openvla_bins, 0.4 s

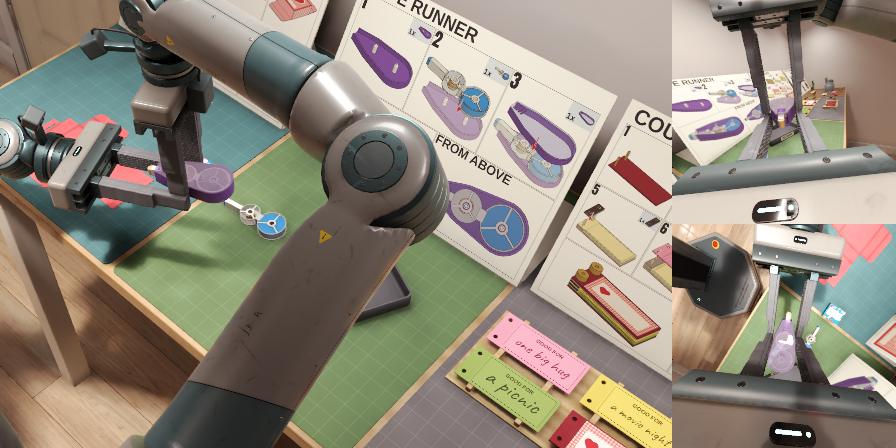R -194 -68 1124, -2 65 76, 25 -73 64, 43. L -195 -49 1146, 97 20 -15, -25 72 -65, 43. Base. Camera 999, 2 -65 -76

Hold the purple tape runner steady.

128 126 126 128 128 128 66 128 128 128 128 128 128 66 128 128 128
